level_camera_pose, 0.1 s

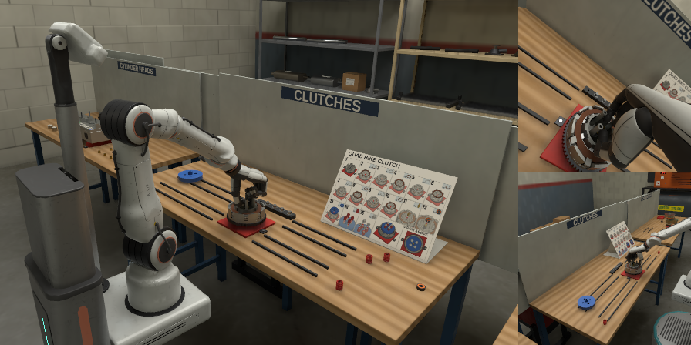R -32 671 1403, 6 100 5, 70 -8 71, 6, tips 24 46 155, 25 87 157, 9 61 104, -14 59 91, -31 57 82. Base. Camera 755, 1 36 93, 100 -2 0
R492668601506600505570492571006t500500500i500500500m500500500r500500500l500500500 B500500500

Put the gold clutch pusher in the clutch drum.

Rm500501502r500500501l501499502
